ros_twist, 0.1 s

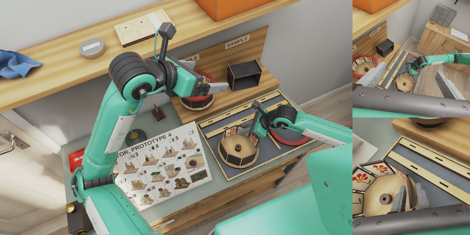R 518 -174 83, 45 45 -77, 70 -71 0, 22. L 471 24 554, 20 -81 -56, -95 -30 9, 110. Base. Camera 112 181 958, 56 -10 -82, -35 -93 -13

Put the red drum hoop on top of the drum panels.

right_twist: {linear: {x: 0.000, y: 0.000, z: 0.000}, angular: {x: 0.00, y: 0.00, z: 0.00}}
right_gripper: {position: 0.022}
left_twist: {linear: {x: 0.000, y: 0.000, z: 0.000}, angular: {x: 0.00, y: 0.00, z: 0.00}}
left_gripper: {position: 0.110}
cmd_vel: {linear: {x: 0.000, y: 0.000}, angular: {z: 0.00}}
